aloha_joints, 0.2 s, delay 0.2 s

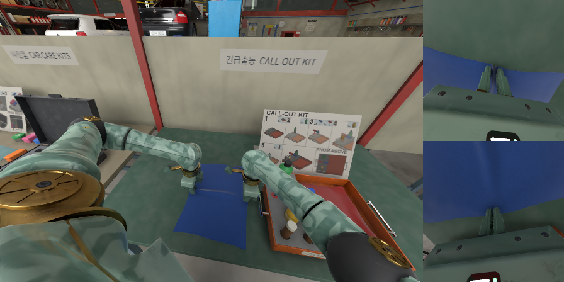R joints 75 -24 -88 37 98 -97 -28, 474 149 20, -1 -1 -100, 86 51 -1, 4. L joints 68 73 -89 119 91 -83 12, 365 347 14, 0 0 -100, 88 48 0, 14. Torso joints 312. Base. Head 40 38. Camera 142 55 561, 60 51 -62, 64 -77 0
[1.181, 1.279, -1.561, 2.075, 1.593, -1.445, 0.217, 0.12, 1.314, -0.421, -1.533, 0.646, 1.711, -1.698, -0.491, 0.04, 0.312, 0.000, 0.000, 0.000, 0.698, 0.663]

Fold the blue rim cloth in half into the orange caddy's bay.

[1.175, 1.277, -1.563, 2.069, 1.584, -1.434, 0.209, 0.07, 1.314, -0.424, -1.532, 0.640, 1.710, -1.697, -0.495, 0.01, 0.312, 0.000, 0.000, 0.000, 0.698, 0.663]
